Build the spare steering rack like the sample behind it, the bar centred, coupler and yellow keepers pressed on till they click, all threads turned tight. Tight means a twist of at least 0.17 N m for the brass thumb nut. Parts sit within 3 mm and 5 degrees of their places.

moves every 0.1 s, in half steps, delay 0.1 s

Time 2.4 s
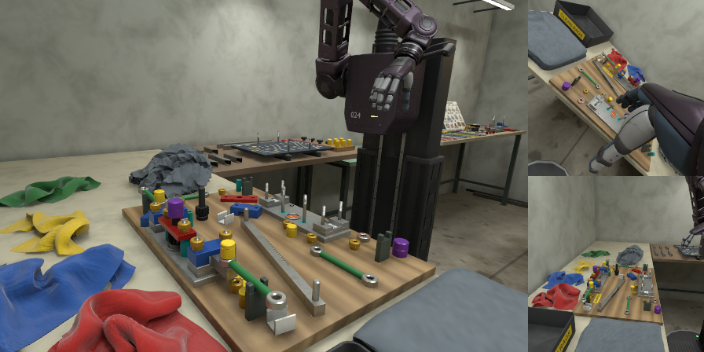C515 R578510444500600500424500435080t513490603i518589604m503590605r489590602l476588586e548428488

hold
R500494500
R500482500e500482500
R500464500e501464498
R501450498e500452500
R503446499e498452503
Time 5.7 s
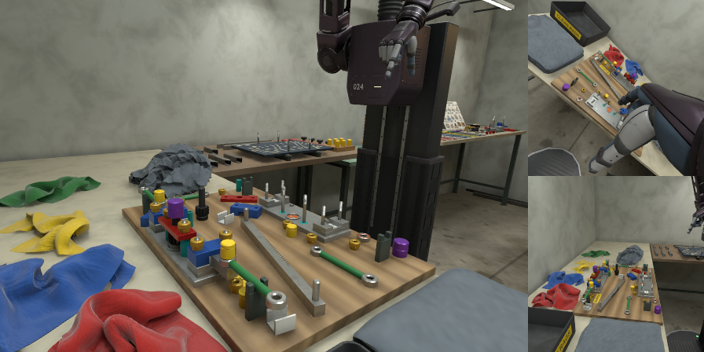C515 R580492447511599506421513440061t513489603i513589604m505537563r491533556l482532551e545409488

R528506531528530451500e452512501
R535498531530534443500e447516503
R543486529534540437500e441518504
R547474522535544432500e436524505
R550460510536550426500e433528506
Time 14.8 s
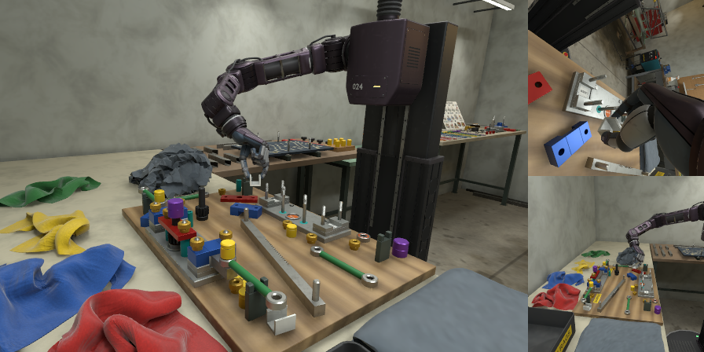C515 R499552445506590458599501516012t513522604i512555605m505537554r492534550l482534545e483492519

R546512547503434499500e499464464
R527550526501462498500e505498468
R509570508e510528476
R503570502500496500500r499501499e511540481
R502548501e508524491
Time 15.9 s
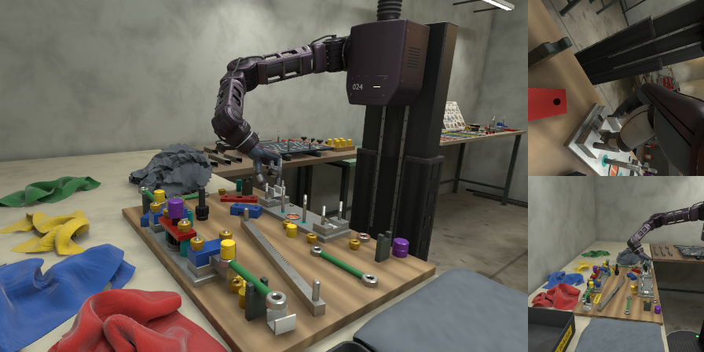C515 R508564455525590465581500559012t513522604i512555605m505538552r491535547l482535543e485492511

R502508501499498502500
R502506501
R502506501
R502508501
R503508499
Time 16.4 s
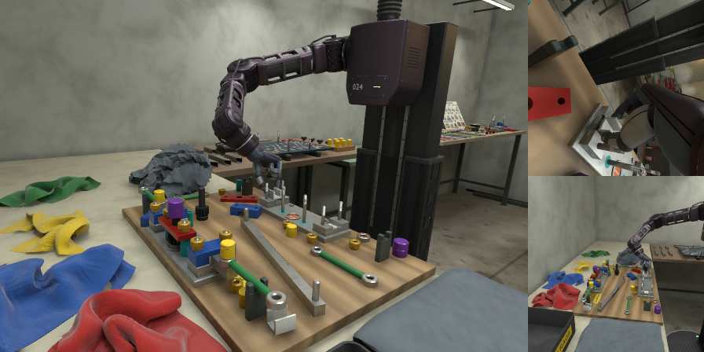C515 R508566455525590465580501560012t512522604i512555605m505538552r491535547l482535543e485493511

R503508499
R503506499
R503506499
hold
hold
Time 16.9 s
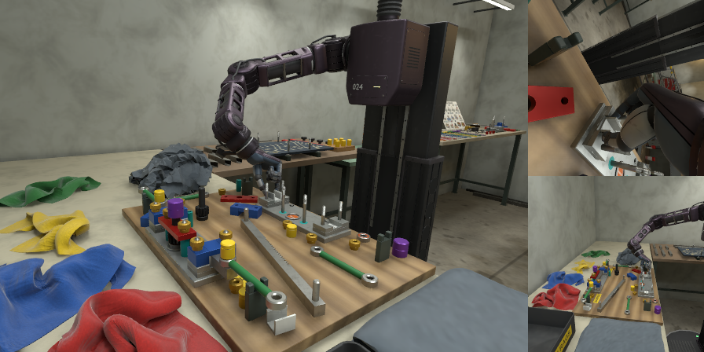C515 R508568455525590465580501560012t512522604i512555605m505538552r491535547l482535543e485494511

Rt501511497i502489497r500501500
Rt500504499i500496499r500501500
Rt500499500i500501500r500499500
Rt500497500i500503500r500499500
Rt500495500i500505500
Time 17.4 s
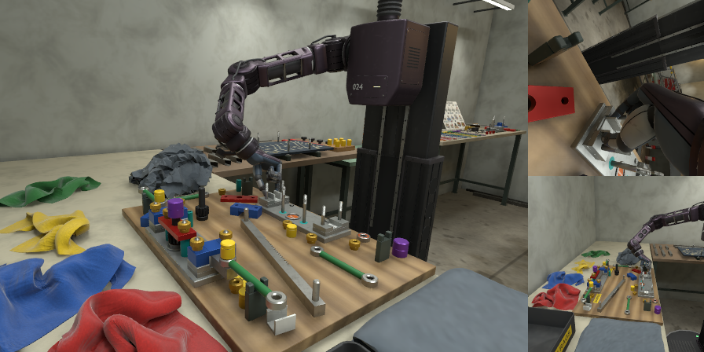C515 R508568455525590465580501560014t512520604i512556605m505538552r491535547l482535543e485494511

hold
Rt500498500i500504500
Ri500504500
Ri500504501
Ri500504501
R502498501
R503484499
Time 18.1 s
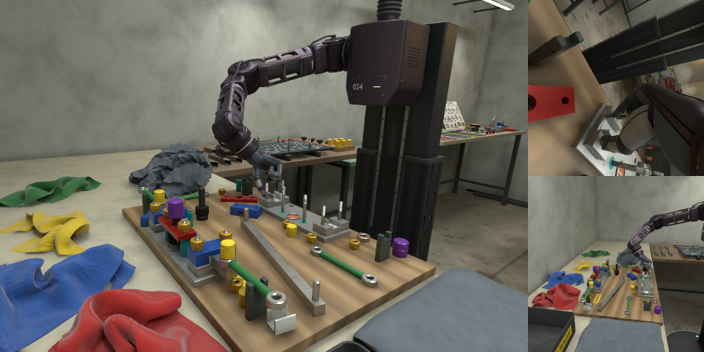C515 R508568455525590465580501560020t512517604i512560605m505538552r491535547l482535543e485494511

R503466499
R503444499m500499503r500500501l500499501
R502436501i500499500m500499505r500499505l500498504e488458516
R503442499l500499504
R503458499m500500505
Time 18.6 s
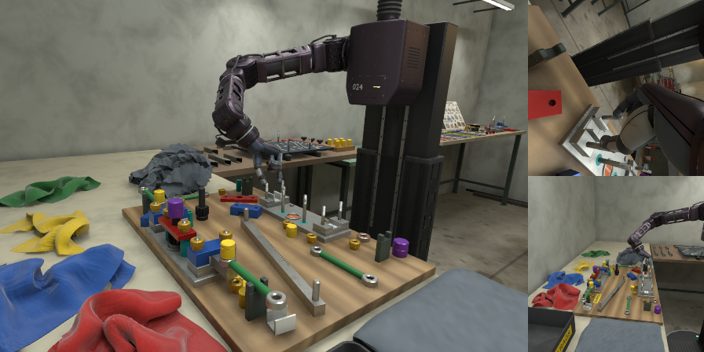C515 R508559455524590465580502560021t512517604i512563606m505537555r491534549l482534544e484489513

R503476499m500500505r500500502l500500501
Rr500500502l500500501
hold
Rm500500501r500500502l501500501
Rm500500501r500500502l501500501
Rl500500501
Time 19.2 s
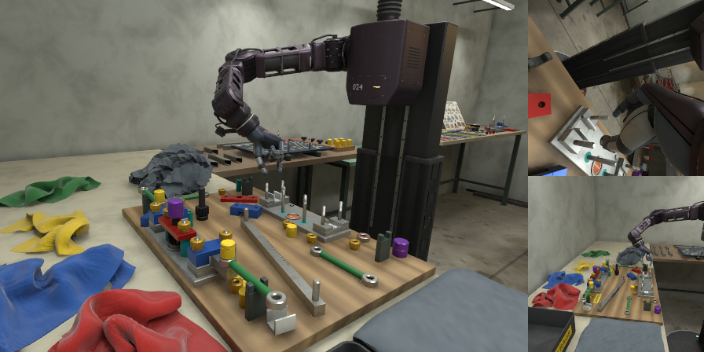C515 R508553455525590465580501560020t512517604i512562606m505537562r492534554l482533548e483486514

Rl500500501 B500500501
Rl500500501 B502502508
B507505522
B511509539
Rl501500501 B515513553
B518516562
